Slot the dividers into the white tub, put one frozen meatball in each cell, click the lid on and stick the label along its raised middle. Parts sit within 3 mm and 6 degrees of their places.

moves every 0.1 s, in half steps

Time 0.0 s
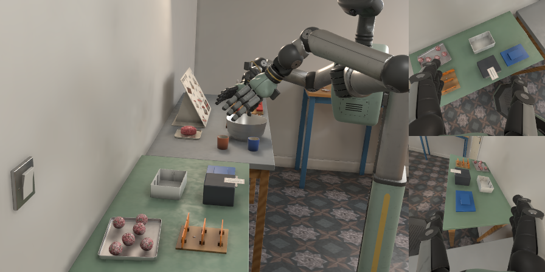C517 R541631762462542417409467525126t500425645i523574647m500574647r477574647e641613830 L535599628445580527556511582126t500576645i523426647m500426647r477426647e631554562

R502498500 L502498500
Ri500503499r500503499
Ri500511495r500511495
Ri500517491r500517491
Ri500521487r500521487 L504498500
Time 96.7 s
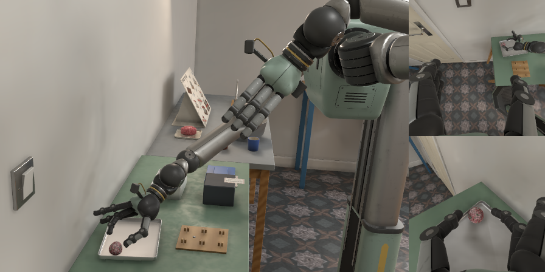C517 R448678553441556442425490566054t500463645i523603629m500535646r477603629e543611644 L520566485440580504521511597126t500576645i523426647m500426647r477426647e633521459

R498522496
R500514498
R500508500
R500504502
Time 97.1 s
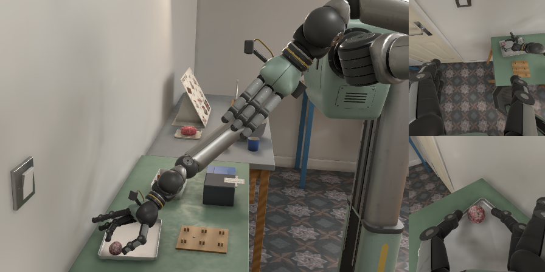C517 R447682552441556442425490566054t500463645i523603629m500535646r477603629e542609640 L520566484440580505521510597126t500576645i523426647m500426647r477426647e633521459

hold
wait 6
Rt500503500m500497500
Rt500507500m500493500
Rt500510500m500490500
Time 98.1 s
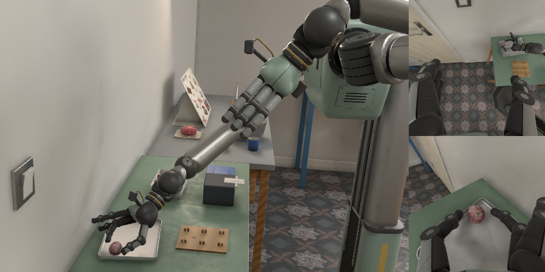C517 R447682552441556442425490566052t500464645i523603629m500534646r477603629e542609639 L520566484440580505521510597126t500576645i523426647m500426647r477426647e633521459

Rt500512500m500489500
Rt500503499i500499501m500496499r500499501
Rt500507499i500496503m500490498r500496504
Rt500502500i500500499m500498500r500500501
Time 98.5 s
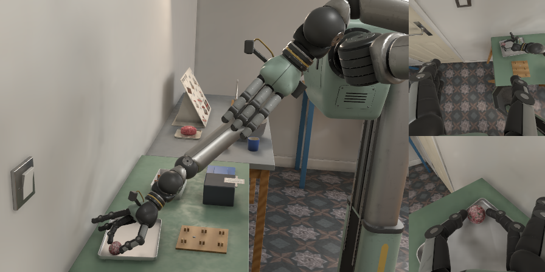C517 R447682552441556442425490566033t500473645i523601630m500524646r477602630e542609639 L520566484440580505521510597126t500576645i523426647m500426647r477426647e633521459

Rt500505499i500498501m500494499r500498502
Rt500507498i500495504m500491498r500496504
Ri500495504m500490497r500492506
R504486504t500507498i500494505m500489497r500492506
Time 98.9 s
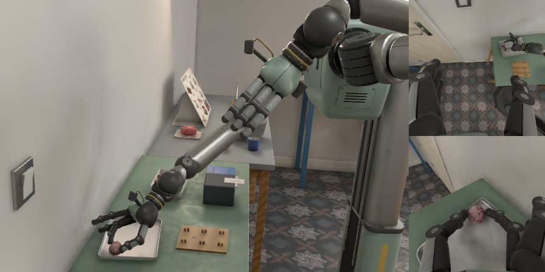C517 R447682552441556442425490566031t500475645i523597633m500523646r477597634e542609639 L520566484440580505521510597126t500576645i523426647m500426647r477426647e633521459

R504466504t500507498i500493505r500494505e497502526
R508448508i500493504r500493504e498506544
R515434523500500498500t500508498i500493504m500489497r500493504
R532438543502500496500i500493504r500494504
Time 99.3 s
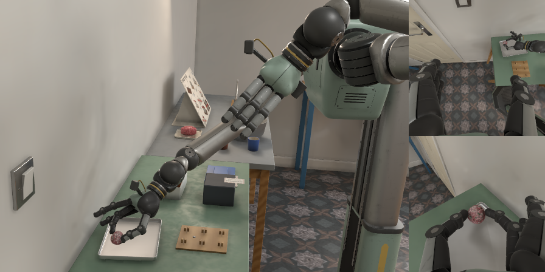C517 R448673554442557442425490566030t500475644i523589639m500523646r477588640e543611649 L519567484440580505521510597126t500576645i523426647m500426647r477426647e633521459

R547454564504500494500t500509498m500487496r500493504
R557474578504502492500t500510497i500495503m500485495
R560488587504502492500t500511497i500495503m500484495r500497501e538510590
R560496591504500492500i500495503m500483494r500498501
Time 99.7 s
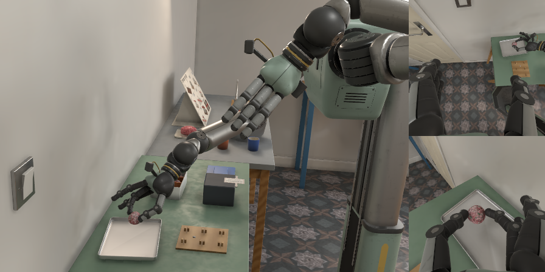C517 R458666567444561445426492566030t500475645i523584642m500523646r477582644e551615669 L520566485440580505521510597126t500576645i523426647m500426647r477426647e633521459

R556498592506500492500t500512497i500495503m500482494r500497501
R552500596506502490500i500496502
R546498598506502490500e533486579
R542498600506500490500e529478579
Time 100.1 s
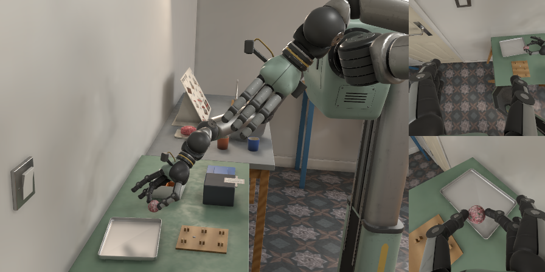C517 R471666590447568449426493567029t500476645i523578645m500523646r477579645e560614687 L520566485440580505521510597126t500576645i523426647m500426647r477426647e633521459

R536498604506500490500e529472575
R530498605504502492500e527468571
R526498605504502492500
R524498605506500490500
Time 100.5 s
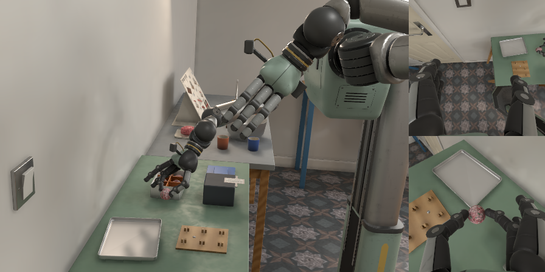C517 R479665613451573452426495568029t500476645i523578645m500523646r477578645e567607703 L520566485440580505521510597126t500576645i523426647m500426647r477426647e633521459

R517496607506500490500
R511498607506500490500
R507498606506502492500
R506500602506502492500e510452546
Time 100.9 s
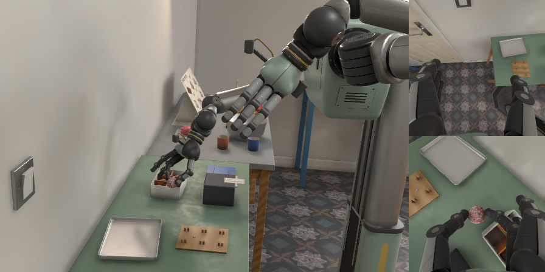C517 R481665633456578456426497568029t500476645i523578645m500523646r477578645e571598715 L520566485440580505521510597126t500576645i523426647m500426647r477426647e633521459

R504502592504502492500
R503506570504500494500
R502512542
R501512520502500498500
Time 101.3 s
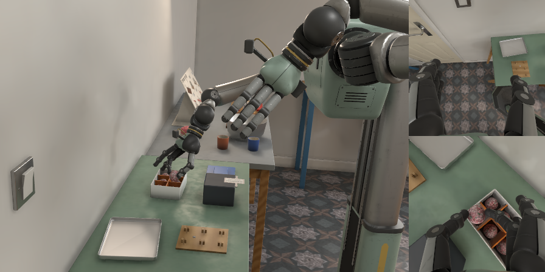C517 R482667652460582459427498568029t500476645i523578645m500523646r477579645e573591721 L520566485440580504521511597126t500576645i523426647m500426647r477426647e633521459

R502510506
hold
R502502500
hold
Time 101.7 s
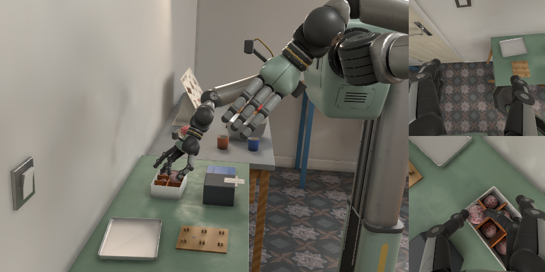C517 R482668652460582459427498568029t500476645i523578645m500523646r477578645e573592721 L520566485440580505521511597126t500576645i523426647m500426647r477426647e633521459

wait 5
R502498498
hold
hold
hold
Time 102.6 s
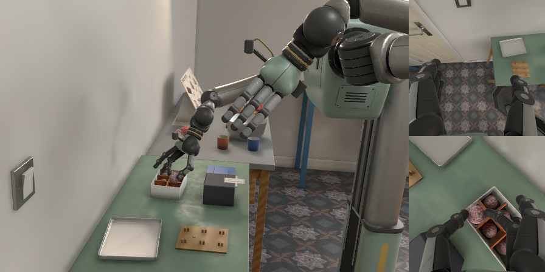C517 R482668652460582459427498568029t500476645i523578645m500523646r477579645e573592720 L520566485440580504521511597126t500576645i523426647m500426647r477426647e633521459

R502510500
R502520500
R502520500
R500516500
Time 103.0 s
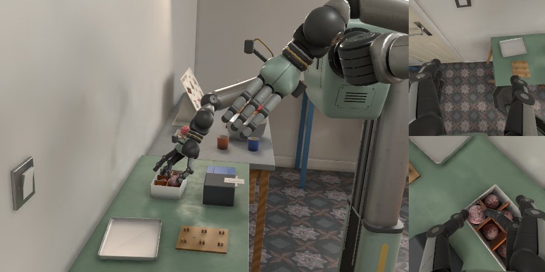C517 R482672652460582459427498568029t500476645i523578645m500523646r477578645e573593719 L520566485440580504521511597126t500576645i523426647m500426647r477426647e633521459

R502510500
R502506500
hold
hold
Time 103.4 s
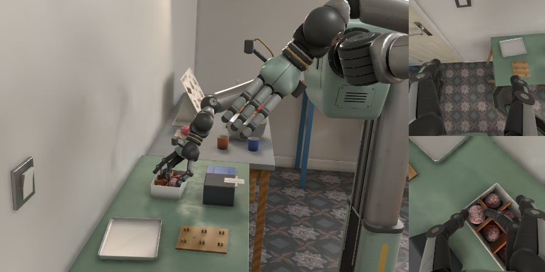C517 R482674652460582459427498568029t500476645i523578645m500523646r477578645e573594719 L520566485440580504521511597126t500576645i523426647m500426647r477426647e633521459

R502498502
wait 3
R502496500t500506498m500491497
Rt500499500m500499500
Rm500501500
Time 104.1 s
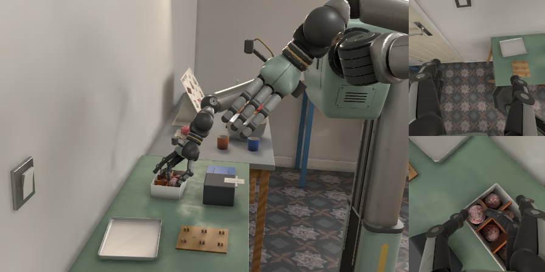C517 R482673652460582459427498568031t500474645i523578645m500524646r477579645e573594719 L520566485440580504521511597126t500576645i523426647m500426647r477426647e633521459

R502496502
R502484502t500499500m500501500
R502468500i500502499m500501500r500502499
R502456500t500495500i500512494m500505500r500512493
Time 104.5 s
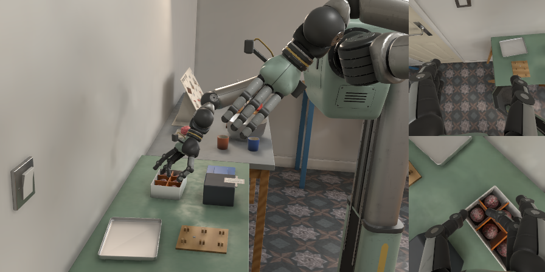C517 R482669652460582459427498568033t500474645i523579644m500525646r477579644e573593720 L520566485440580504521511597126t500576645i523426647m500426647r477426647e633521459

R502454500t500492500i500514492m500509500r500516491
R502464500t500490500i500514492m500510500r500516490
R502478500i500513491r500513491
R502486502i500510492r500509493
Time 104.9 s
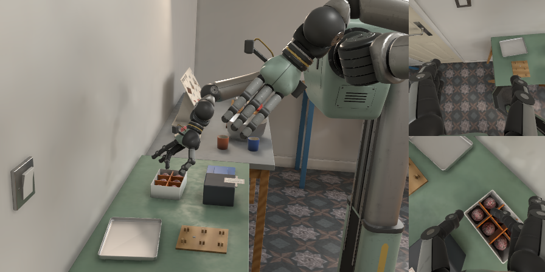C517 R482662652460582459427498568052t500465645i523596634m500534646r477598633e573590722 L520566485440580504521511597126t500576645i523426647m500426647r477426647e633521459

R502490500i500508494r500506495
hold
R502498500
Rr500501499
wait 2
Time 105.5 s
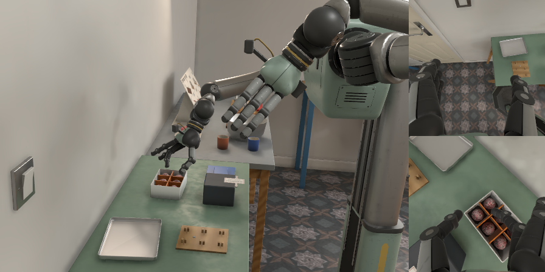C517 R482662652460582459427498568054t500463645i523602629m500535646r477602629e573589722 L520566485440580504521511597126t500576645i523426647m500426647r477426647e633521459

R499502512500506504500
R497504524502514506500
R494506540504524510500
R492508552505530512500
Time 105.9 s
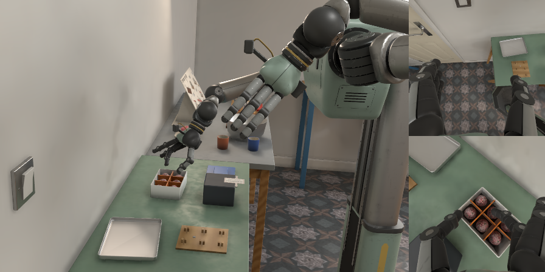C517 R481663658451580467437493577054t500463645i523602629m500535646r477602629e577589724 L520566485440580505521511597126t500576645i523426647m500426647r477426647e633521459

R492510556507534514500e531492513
R487512560507536516500
R488512558507534516500
R488512558507534514500
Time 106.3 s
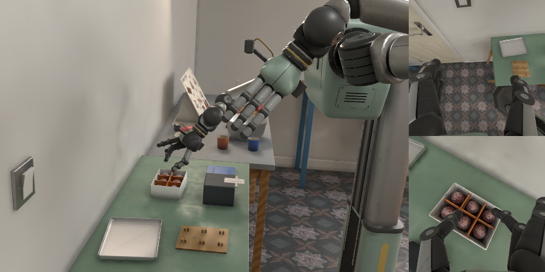C517 R477666671436575486460482590054t500463645i523602629m500535646r477602629e583588725 L520566485440580504521511597126t500576645i523426647m500426647r477426647e633521459

R488512558507536514500
R488512556507536516500
R490510552507532514500
R492508548505528512500
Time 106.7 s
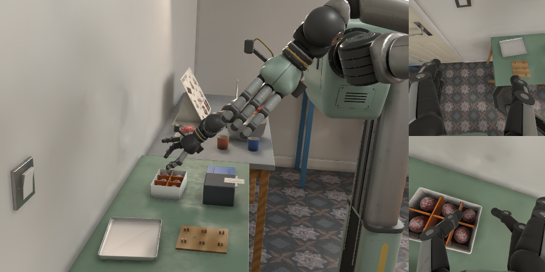C517 R474668684428569507485475596054t500463645i523602629m500535646r477602629e588593723 L520566485440580504521511597126t500576645i523426647m500426647r477426647e633521459

R492506536504522510500
R495506522504514506500
R499502512502508504500
R500500506
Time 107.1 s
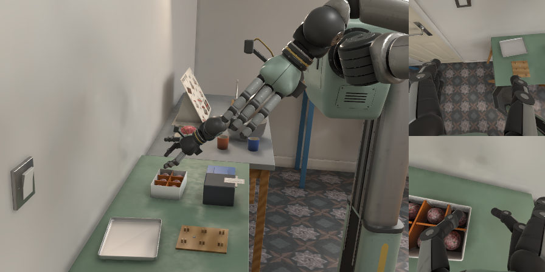C517 R473669688426565515496473596054t500463645i523602629m500535646r477602629e589596721 L519566485440580504521511597126t500576645i523426647m500426647r477426647e633521459

hold
R502498500
hold
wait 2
R500512500502502500500e492504496
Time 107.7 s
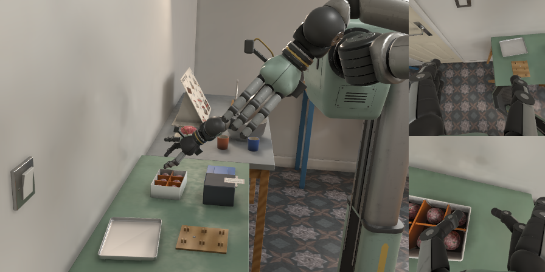C517 R473669688426565515496473596054t500463645i523602629m500535646r477602629e589596721 L520566485440580504521511597126t500576645i523426647m500426647r477426647e633521459

R500524500
R500524500
R502520500
R502512500
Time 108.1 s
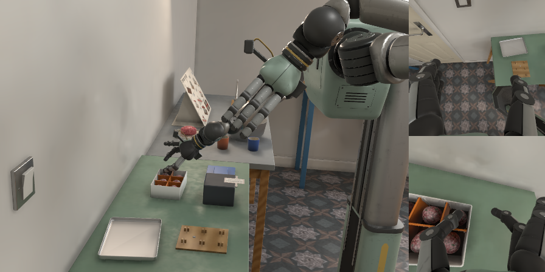C517 R473674688426565516496472596054t500463645i523602629m500535646r477602629e587598719 L519566485440580504521511597126t500576645i523426647m500426647r477426647e633521459

R500506498
R500504494t500499500
R502500494
R502488498t500498500
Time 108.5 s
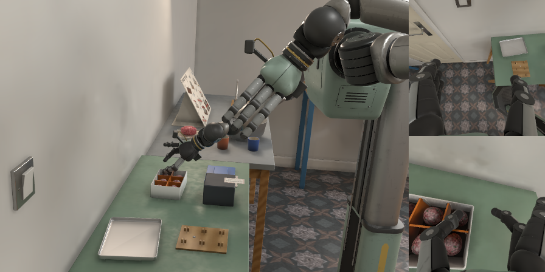C517 R472674687426565516497472596053t500464645i523602629m500535646r477602629e587599718 L520566485440580505521511597126t500576645i523426647m500426647r477426647e633521459

R502474500
R502470500t500499500
R502474500
R502480502
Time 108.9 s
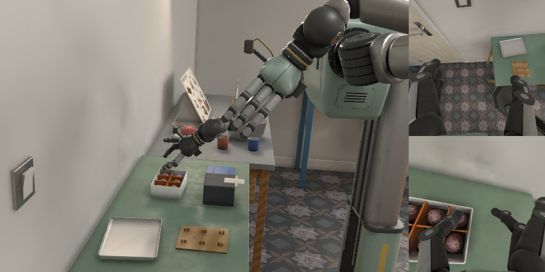C517 R473669687426565516496472596055t500463645i523602629m500535646r477602629e588597720 L520566485440580504521511597126t500576645i523426647m500426647r477426647e633521459

R502488500
hold
hold
hold
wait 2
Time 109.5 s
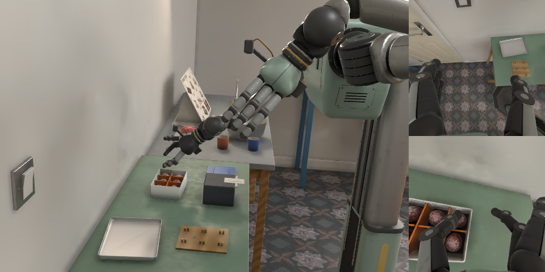C517 R473668687426565516496472596055t500463645i523602629m500535646r477602629e588596720 L520566485440580504521511597126t500576645i523426647m500426647r477426647e633521459

R501500486500496500500
R497502468500492500500
R496502454500488500500
R496502452500488500500e486510489
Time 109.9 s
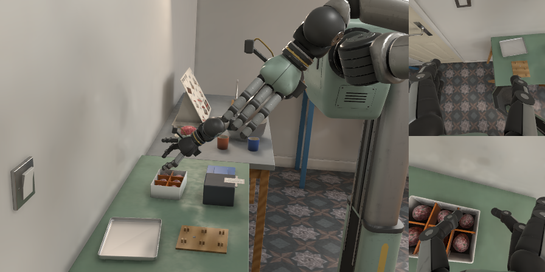C517 R472668681425565512491472596055t500463645i523602629m500535646r477602629e587598718 L520566485440580504521511597126t500576645i523426647m500426647r477426647e633521459

R498502460500490500500
R499502474500492500500
R501500486
R502500494
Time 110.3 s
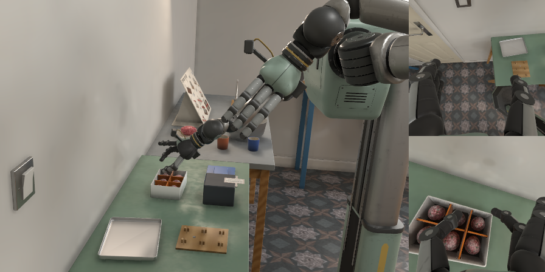C517 R471669674425565508486472595055t500463645i523602629m500535646r477602629e585600717 L519566485440580504521511597126t500576645i523426647m500426647r477426647e633521459

R502500498
hold
hold
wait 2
R502512500
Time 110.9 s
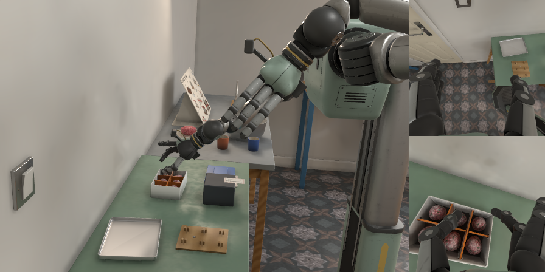C517 R471669674425565508486472595055t500463645i523602629m500535646r477602629e585600717 L520566485440580504521511597126t500576645i523426647m500426647r477426647e633521459

R502524500498500502500
R502524500
R502520500
R500512502
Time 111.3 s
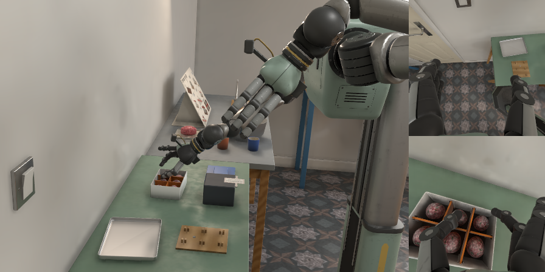C517 R471674674424565507486473595054t500463645i523602629m500535646r477602629e585602715 L520566485440580504521511597126t500576645i523426647m500426647r477426647e633521459

R498506504
R498504506
R498500506
R500490504t500499501
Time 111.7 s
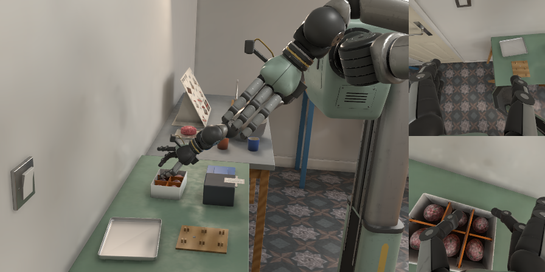C517 R470674675424565507486473595054t500464644i523602629m500535646r477602629e585602714 L520566485440580505521510597126t500576645i523426647m500426647r477426647e633521459

R502476502
R502470500
R504472500
R502480502
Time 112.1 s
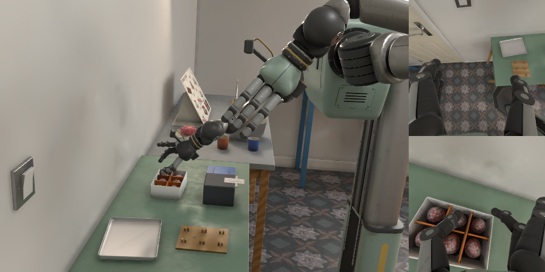C517 R470670675424565507486473595055t500462645i523602629m500535646r477602629e585600716 L519566485440580504521511597126t500576645i523426647m500426647r477426647e633521459

R502488502e496490508
R500494500
hold
hold
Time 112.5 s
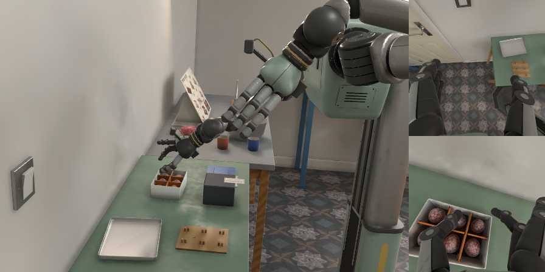C517 R470668675424565507486473595055t500463645i523602629m500535646r477602629e584599717 L519566485440580504521511597126t500576645i523426647m500426647r477426647e633521459

hold
hold
R501500486500496500500
R499502468500492500500
R496502452500488500500
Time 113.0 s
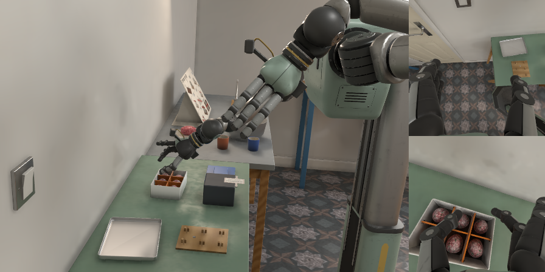C517 R469668671424565505483473595055t500463645i523602629m500535646r477602629e584600716 L520566485440580504521511597126t500576645i523426647m500426647r477426647e633521459

R494502446500488500500
R496502456500490500500
R499502472500494500500
R501500486
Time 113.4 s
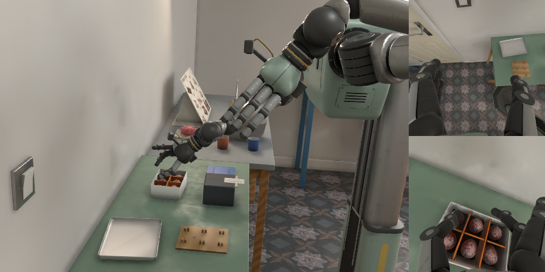C517 R468669662424565500477472593055t500463645i523602629m500535646r477602629e582604712 L519566485440580505521511597126t500576645i523426647m500426647r477426647e633521459

R502500494500498500500
R502498498
hold
R502498500
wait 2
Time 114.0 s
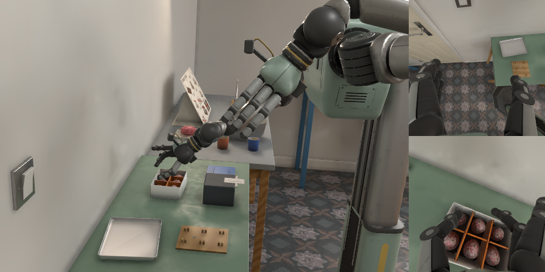C517 R468669661424565499475472593055t500463645i523602629m500535646r477602629e582604712 L520566485440580504521511597126t500576645i523426647m500426647r477426647e633521459

R502512500
R500524500e494506492
R500526500e494508492
R500520500e496508492
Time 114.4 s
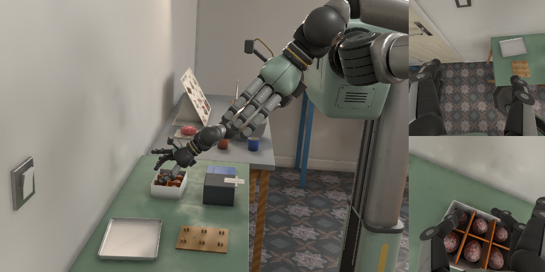C517 R468673661424565499475472593055t500463645i523602629m500535646r477602629e581605711 L520566485440580504521511597126t500576645i523426647m500426647r477426647e633521459

R502514502
R502508506
R504504508
R504500508t500499499
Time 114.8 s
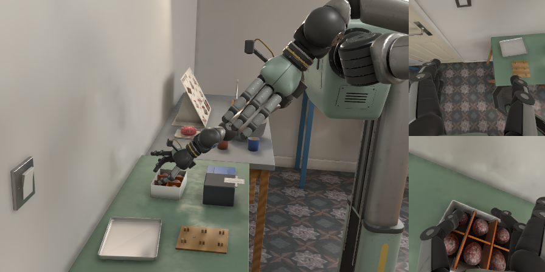C517 R467674661424565499476473593054t500464645i523602629m500535646r477602629e581605710 L520566484440580505521510597126t500576645i523426647m500426647r477426647e633521459

R502490506
R502478502
R502470502t500499500
R502472502
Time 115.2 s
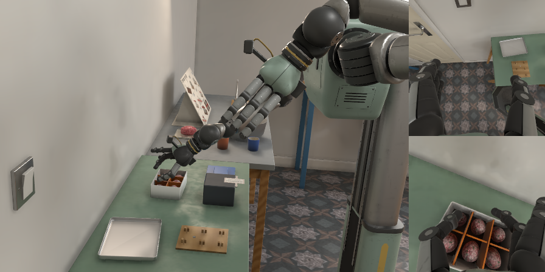C517 R467671662424565499476473593055t500463644i523602629m500535646r477602629e581604712 L519566485440580504521511597126t500576645i523426647m500426647r477426647e633521459

R502480500
R502488500
hold
hold
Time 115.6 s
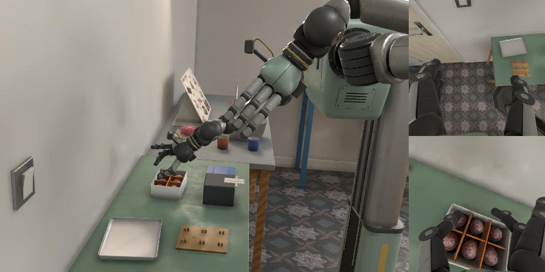C517 R467668661424565499475472593055t500462645i523602629m500535646r477602629e581603713 L520566485440580505521511597126t500576645i523426647m500426647r477426647e633521459

hold
hold
hold
R516498511498494498500t500497500m500504500
R529498523498486498500t500493500m500508500
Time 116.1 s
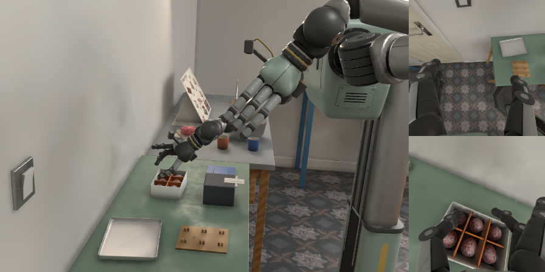C517 R468668662425566498474473593056t500462645i523602629m500536646r477602629e582602714 L519566485440580505521510597126t500576645i523426647m500426647r477426647e633521459

R542498538498476496500t500491500m500509500e520442555
R554500548496468494500t500493500e521422565
R562500555494464492500e521412565
R566504555494462492500
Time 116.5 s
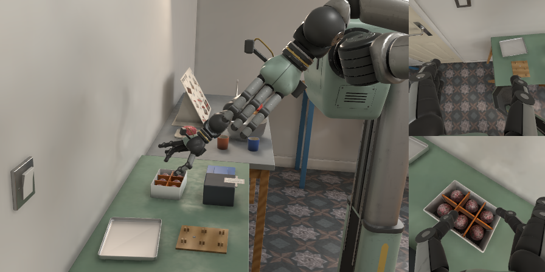C517 R479668671430568481454477585072t500454645i523602629m500544646r477602629e587587727 L520566485440580505521511597126t500576645i523426647m500426647r477426647e633521459

R564504553494462492500
R564506553494462492500
R564508553494464492500
R564510553496464492500
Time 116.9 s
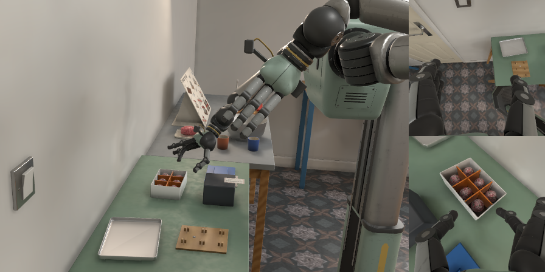C517 R495670683444572458428484568073t500454645i523602629m500544646r477602629e590571735 L520566485440580504521511597126t500576645i523426647m500426647r477426647e633521459

R562510553496462492500
R564512555494462492500
R564512553494462492500
R564512553494462492500
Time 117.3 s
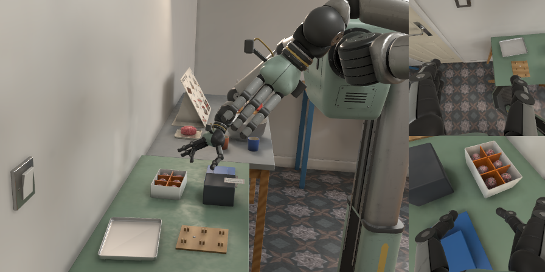C517 R509673695464573442411491545073t500454645i523602629m500544646r477602629e589564737 L520566485440580504521511597126t500576645i523426647m500426647r477426647e633521459

R562512551494462490500
R560512549496464492500
R558512547496466492500
R552510540496470492500
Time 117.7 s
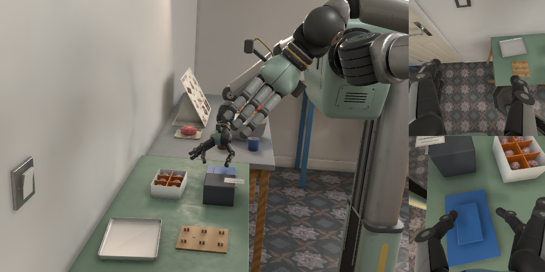C517 R523676705484572432402498521073t500454645i523602629m500544646r477602629e586566736 L520566485440580504521511597126t500576645i523426647m500426647r477426647e633521459

R539506528496478494500
R523504517498486496500
R514502507500492498500
R508500502500494500500
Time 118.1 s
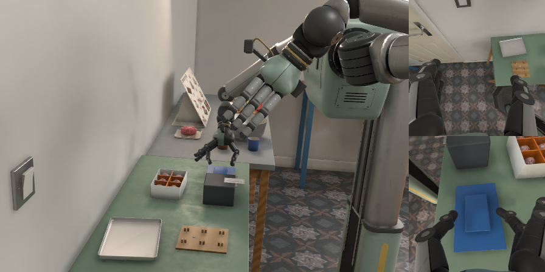C517 R527676709492571430401501511073t500454645i523602629m500544646r477602629e582569734 L519566485440580504521511597126t500576645i523426647m500426647r477426647e633521459

hold
R502498500
hold
hold
R500516492
